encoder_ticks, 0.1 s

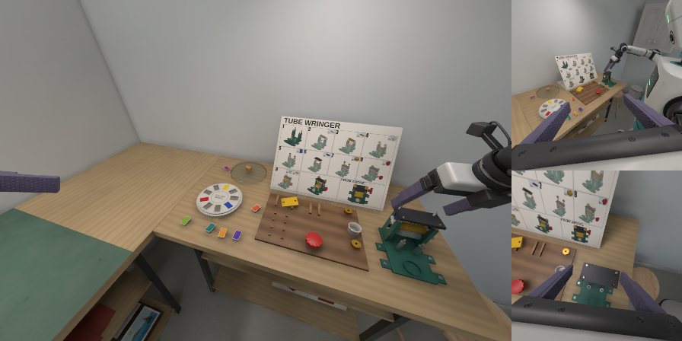R joints 108 75 -100 110 -99 78 41, 507 -390 154, 41 -4 -91, -9 -100 0, 113. L joints -29 57 83 127 -39 91 -12, 261 299 341, 44 -82 -38, -80 -54 25, 128. Torso joints 303. Base. Camera 157 9 488, 81 9 -58, 11 -99 0
3280,2898,916,3299,926,2933,2519,113,1719,2692,2995,3495,1608,3078,1912,128,303,0,0,2048

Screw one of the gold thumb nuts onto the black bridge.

3282,2880,931,3283,988,2949,2414,113,1719,2692,2995,3495,1608,3078,1912,128,303,0,0,2048
